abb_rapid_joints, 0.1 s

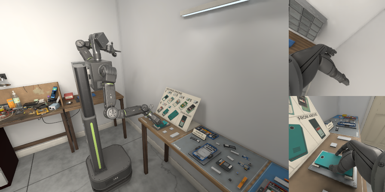R joints -17 20 3 103 -26 -59 121, 417 -416 793, 61 -1 -79, -2 -100 0, 22, tips 14 15 104, 13 62 105, 5 38 53, -9 36 47, -18 35 43. L joints 26 136 -8 135 -116 70 12, 419 445 1371, 96 17 -22, 23 -92 31, 81, tips 13 10 103, 18 -89 104, 3 -90 105, -11 -90 102, -24 -88 86. Torso joints 799. Base. Camera -243 -1222 1439, 49 80 -35, 84 -53 -3
T_ROB_R: MoveAbsJ [-17.3,20.2,2.7,102.6,-26.3,-59.3,121.1], vmax, fine, tool0;
T_ROB_R: g_MoveTo 22.4;
T_ROB_R: Set_thumb [13.7,15.2,104.2];
T_ROB_R: Set_index [13.2,62.4,105.1];
T_ROB_R: Set_middle [5.5,37.9,53.2];
T_ROB_R: Set_ring [-8.6,35.7,47.5];
T_ROB_R: Set_little [-18.4,35.0,43.2];
T_ROB_L: MoveAbsJ [26.1,135.8,-7.7,134.6,-115.5,70.4,12.3], vmax, fine, tool0;
T_ROB_L: g_MoveTo 80.6;
T_ROB_L: Set_thumb [12.7,10.3,103.3];
T_ROB_L: Set_index [17.7,-89.0,104.3];
T_ROB_L: Set_middle [3.3,-89.5,105.3];
T_ROB_L: Set_ring [-10.5,-90.1,102.1];
T_ROB_L: Set_little [-23.6,-87.9,85.7];
Set_torso [799.2];
Set_base [0.0,0.0,0.0];

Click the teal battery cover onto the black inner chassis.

T_ROB_R: MoveAbsJ [-17.3,20.2,2.7,102.6,-26.0,-59.3,121.0], vmax, fine, tool0;
T_ROB_R: g_MoveTo 7.4;
T_ROB_R: Set_thumb [13.3,21.8,103.7];
T_ROB_R: Set_index [13.5,56.5,104.6];
T_ROB_R: Set_middle [5.5,37.4,55.1];
T_ROB_R: Set_ring [-8.6,35.3,48.8];
T_ROB_R: Set_little [-17.8,34.5,44.2];
T_ROB_L: MoveAbsJ [26.0,135.8,-7.7,134.6,-115.5,70.4,12.3], vmax, fine, tool0;
Set_base [0.0,-0.2,0.0];
